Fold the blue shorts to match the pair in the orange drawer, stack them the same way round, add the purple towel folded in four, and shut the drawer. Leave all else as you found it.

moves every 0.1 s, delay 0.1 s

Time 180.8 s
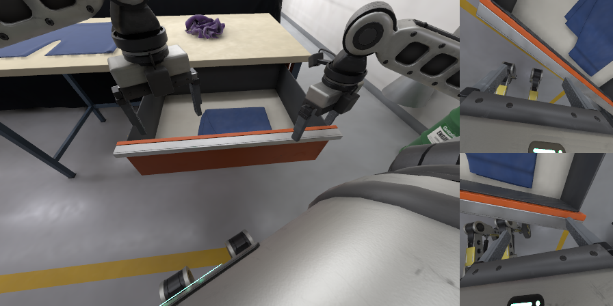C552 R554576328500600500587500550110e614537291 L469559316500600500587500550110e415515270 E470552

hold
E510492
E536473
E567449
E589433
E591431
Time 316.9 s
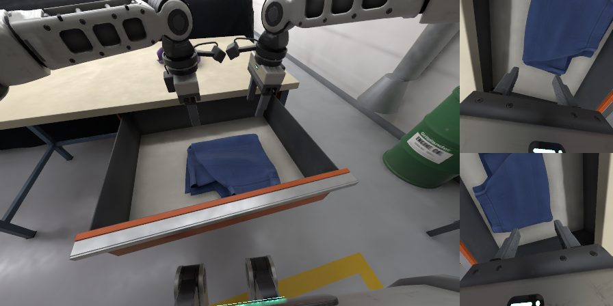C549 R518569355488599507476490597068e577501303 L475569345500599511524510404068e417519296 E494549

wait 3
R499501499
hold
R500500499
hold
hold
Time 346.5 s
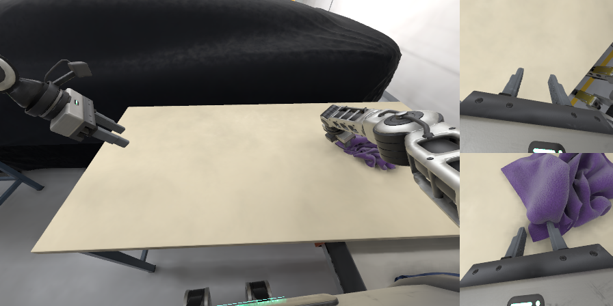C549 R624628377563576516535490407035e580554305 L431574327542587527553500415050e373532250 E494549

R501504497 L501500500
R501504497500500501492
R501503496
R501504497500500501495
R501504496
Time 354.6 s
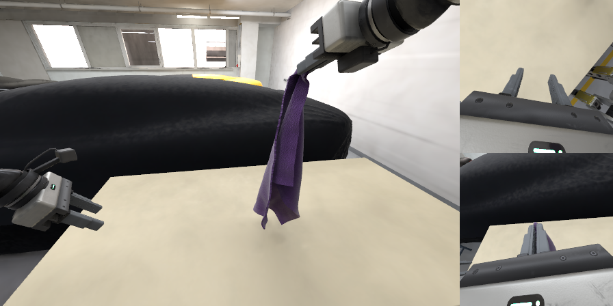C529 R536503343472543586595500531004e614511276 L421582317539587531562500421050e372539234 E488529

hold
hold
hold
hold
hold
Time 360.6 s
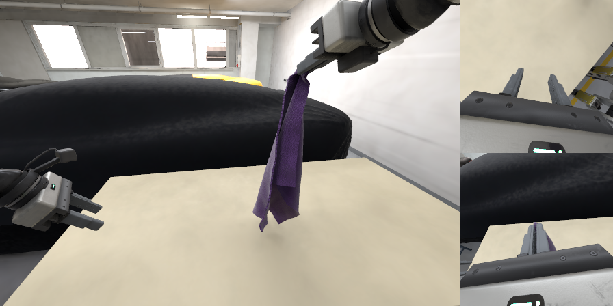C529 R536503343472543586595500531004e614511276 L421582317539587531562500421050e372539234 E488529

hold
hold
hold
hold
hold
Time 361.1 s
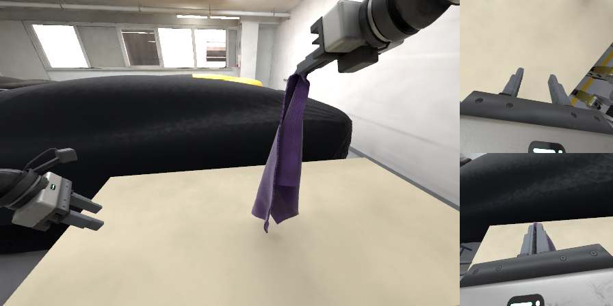C529 R536503343472543586595500531004e614511276 L421582317539587531562500421050e372539234 E488529

hold
hold
hold
hold
hold
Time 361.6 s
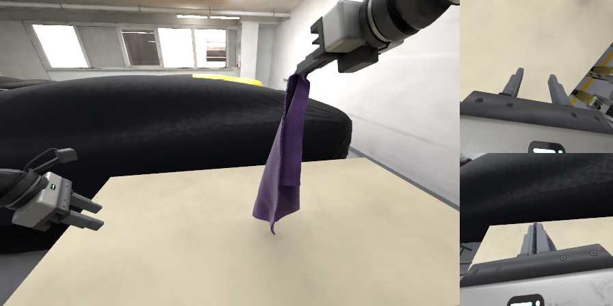C529 R536503343472543586595500531004e614511276 L421582317539587531562500421050e372539234 E488529

hold
hold
hold
R496498503 L506500500502499498500
R492497506500501500500 L514501499505497497503
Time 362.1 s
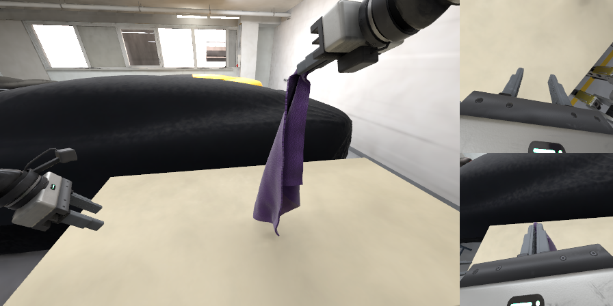C529 R536503343472543586595500531004e614511276 L422582317540586531562500421050e372539234 E488529

R487496509500502500500e489487507 L520502499507496495500
R484494510e486485508 L525503499508495493500
R484493511501502500500e485485509 L527503499509495492500
R484493512 L527502498509495492504
R483494512500502500500 L527502498509495493500
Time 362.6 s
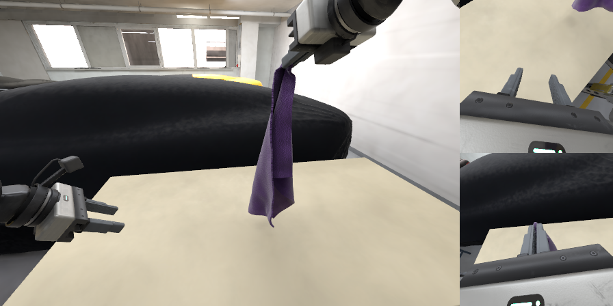C529 R529500349475542587596500527004e607504280 L434583316546576546568503427057e371541230 E488529

R483494511 L527502498509494493500
R484494511500502500500 L527502499509494492500
R484493511 L527502498509495492504
R484493512501502500500 L527502498509495493500
R483494512 L527502498509495493500
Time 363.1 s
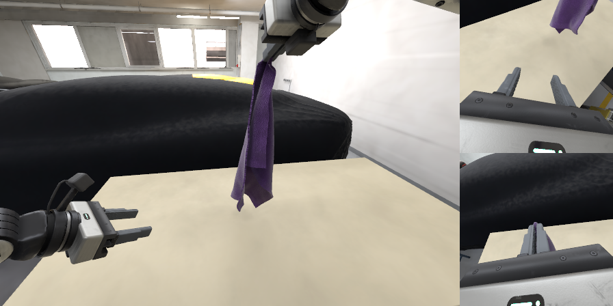C529 R520497355478543588597500524004e598498286 L449584315549560563576505435061e371544229 E488529

R483494511500502500500 L527501498509495492500
R484493511 L526501498509495492504
R484493511500502500500 L526501499509494493500e508528512
R483494511501502500500 L526501499509494493500e510531512
R483494511501502500500 L526500498510494492500
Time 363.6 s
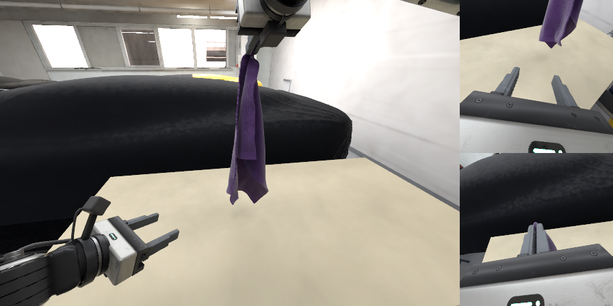C529 R511493361481543588598500521004e587493290 L464585314550542576583504444065e374556234 E488529

R484493511e480492504 L525500498510494492504
R484493512500502500500e479492503 L525500498509495493500
R484493511 L524501498509495493500
R487496509500501500500 L519501499508496494500
R492497506501501501500 L513500499505497496500
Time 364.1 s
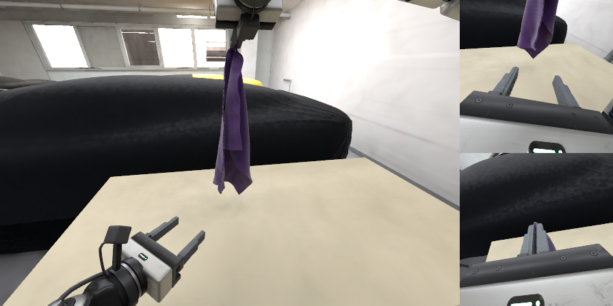C529 R502490367484543589598500518004e575489293 L477585313546521586588500453069e384576238 E488529

R496498502 L507500499
R499499500
hold
L500500500500500500500
hold
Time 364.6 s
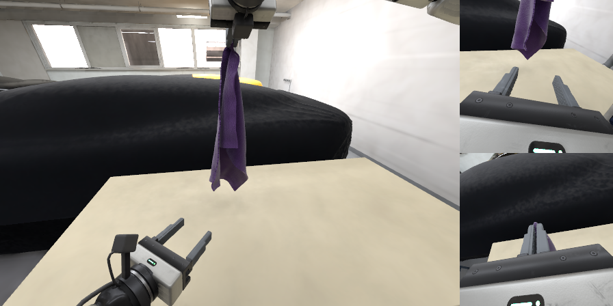C529 R500489368484542589598500517004e573489294 L480585313545518588589500455069e388582238 E488529

hold
hold
hold
hold
hold
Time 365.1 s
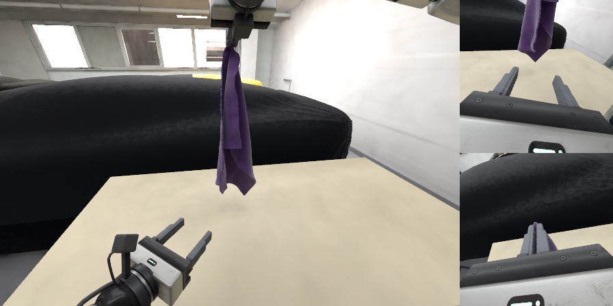C529 R500489368484542589598500517004e573489294 L480585313545518588589500455069e388582238 E488529

hold
hold
hold
hold
hold
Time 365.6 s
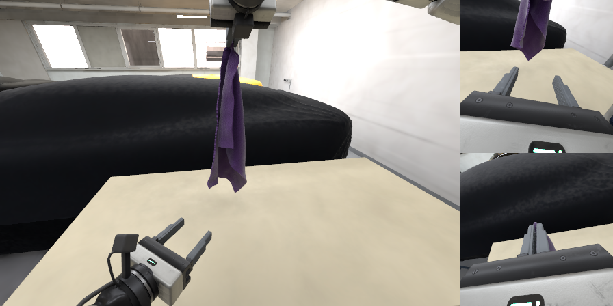C529 R500489368484542589598500517004e573489294 L480585313545518588589500455069e388582238 E488529

hold
hold
hold
hold
hold
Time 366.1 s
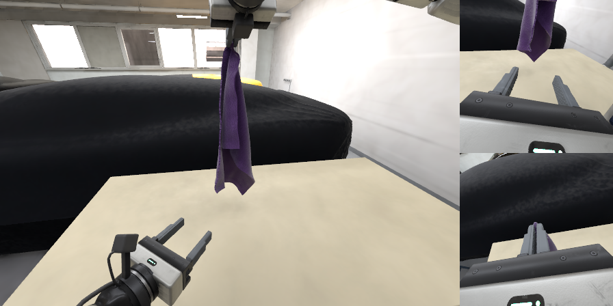C529 R500489368484542589598500517004e573489294 L480585313545518588589500455069e388582238 E488529

hold
hold
hold
hold
hold
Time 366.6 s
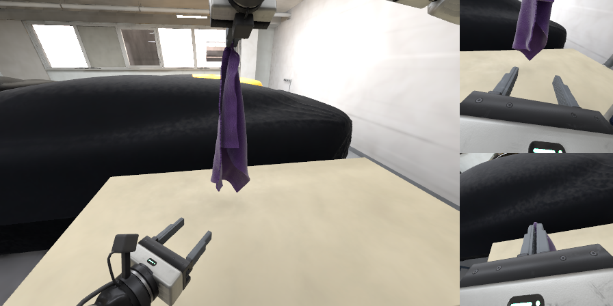C529 R500489368484542589598500517004e573489294 L480585313545518588589500455069e388582238 E488529

hold
hold
hold
hold
hold
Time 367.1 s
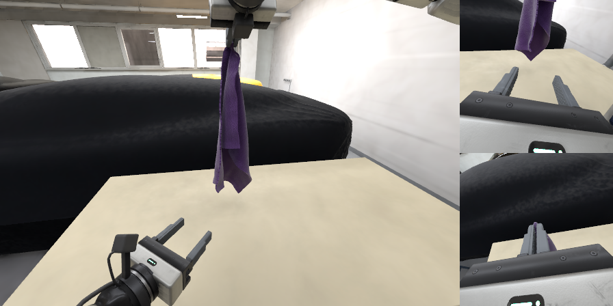C529 R500489368484542589598500517004e573489294 L480585313545518588589500455069e388582238 E488529

hold
hold
hold
hold
hold
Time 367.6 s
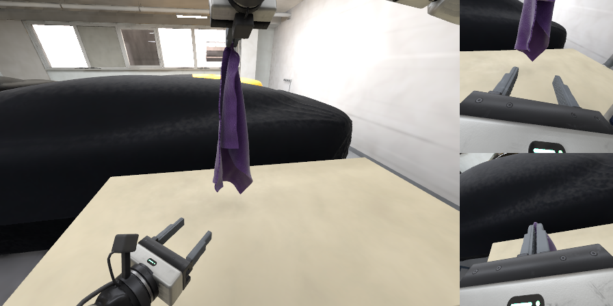C529 R500489368484542589598500517004e573489294 L480585313545518588589500455069e388582238 E488529

hold
hold
hold
hold
hold
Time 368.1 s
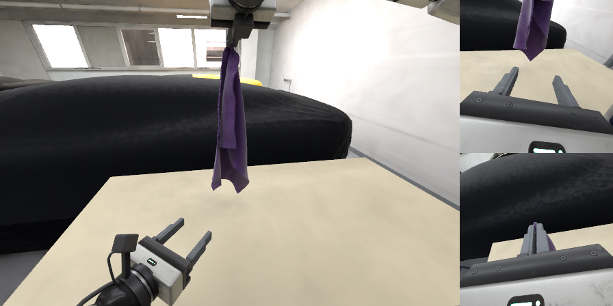C529 R500489368484542589598500517004e573489294 L480585313545518588589500455069e388582238 E488529

hold
hold
hold
hold
hold
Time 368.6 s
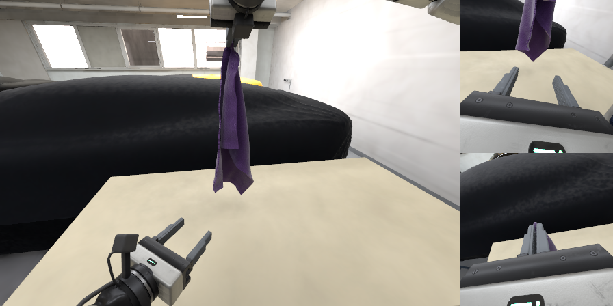C529 R500489368484542589598500517004e573489294 L480585313545518588589500455069e388582238 E488529

hold
hold
hold
hold
hold
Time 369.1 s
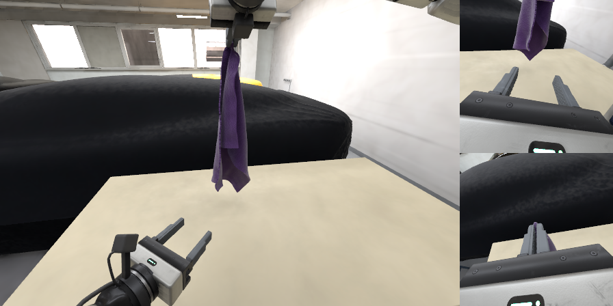C529 R500489368484542589598500517004e573489294 L480585313545518588589500455069e388582238 E488529

hold
hold
hold
hold
hold
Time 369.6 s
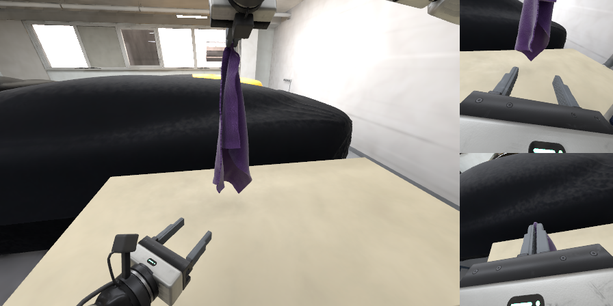C529 R500489368484542589598500517004e573489294 L480585313545518588589500455069e388582238 E488529

hold
hold
hold
hold
hold
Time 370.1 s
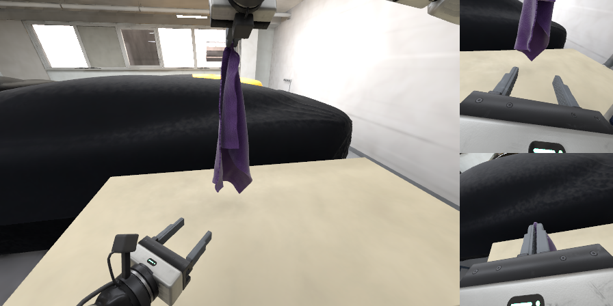C529 R500489368484542589598500517004e573489294 L480585313545518588589500455069e388582238 E488529

hold
hold
hold
hold
hold
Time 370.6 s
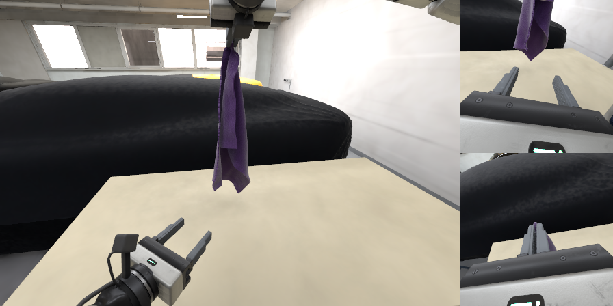C529 R500489368484542589598500517004e573489294 L480585313545518588589500455069e388582238 E488529

hold
hold
hold
hold
hold
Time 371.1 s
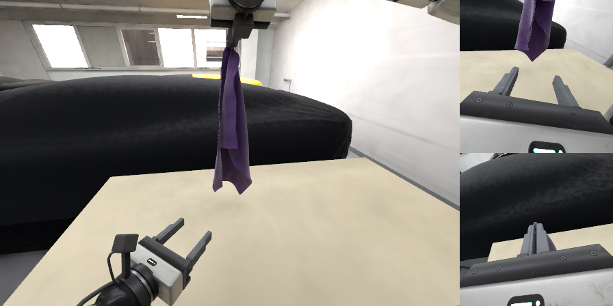C529 R500489368484542589598500517004e573489294 L480585313545518588589500455069e388582238 E488529

hold
hold
hold
hold
hold
hold
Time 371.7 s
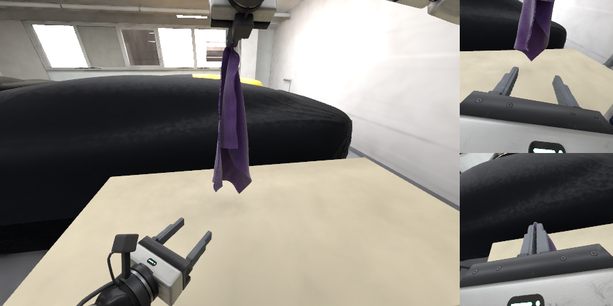C529 R500489368484542589598500517004e573489294 L480585313545518588589500455069e388582238 E488529

hold
hold
hold
hold
hold
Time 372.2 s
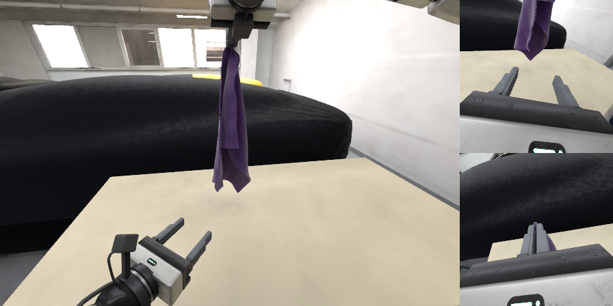C529 R500489368484542589598500517004e573489294 L480585313545518588589500455069e388582238 E488529

hold
hold
hold
hold
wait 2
L503500509501499500500
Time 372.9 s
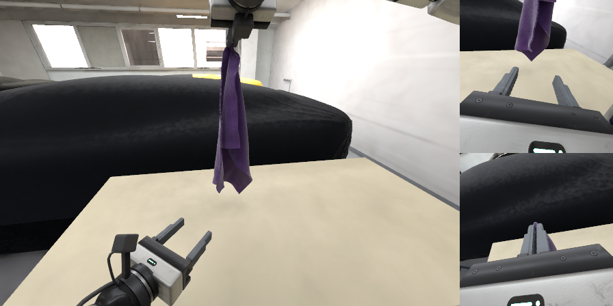C529 R500489368484542589598500517004e573489294 L480585313545518588589500455069e388582238 E488529

L506500519502497499495
L509500528503495498500e518511519
L511500534504495498495
L512499537504494499500
L511499538504494499500
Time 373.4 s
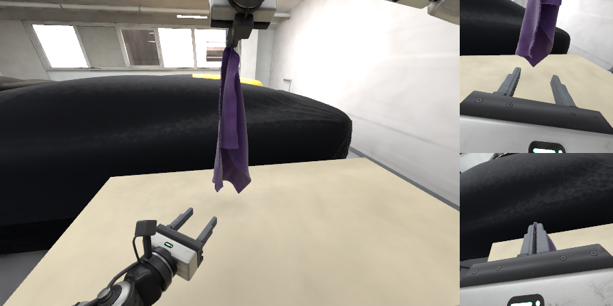C529 R500489368484542589599500517004e573489294 L483586324540513591592500460060e396587246 E488529

L511500538503495499500
L511500537502497499500e522502523
L511500537501498499500e520498524
L511500536501498500500
L509500528
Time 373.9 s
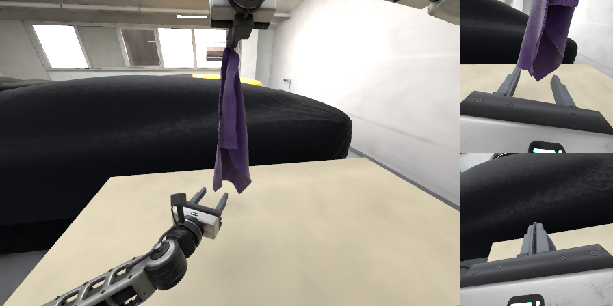C529 R500489368484542589599500517004e573489294 L489585345533508594595500467060e409590258 E488529

L505500519500499500500
L502500509
hold
L500500500
hold
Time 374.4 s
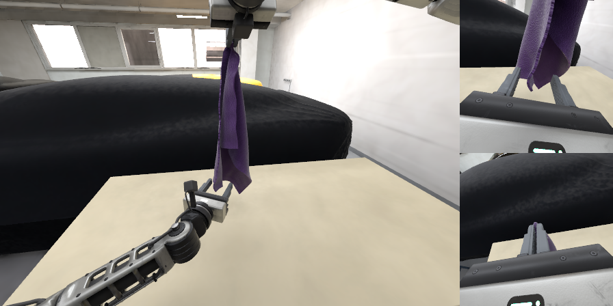C529 R500489368484542589598500517004e573489294 L492585354531507595595500469060e415590263 E488529

hold
hold
hold
L499501503500500500480
L498502505500500500460
L498502504500500500477
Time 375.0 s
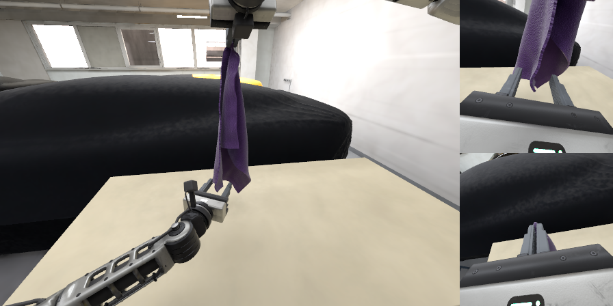C529 R500489368484542589598500517004e573489294 L492586355531507595595500469041e415590263 E488529

L499501502
hold
hold
L500500500500500500482
hold
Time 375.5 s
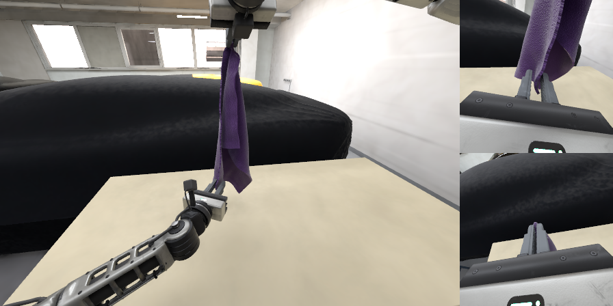C529 R500489368484542589598500517004e573489294 L491586356531507595595500469018e415590263 E488529

hold
hold
hold
hold
hold
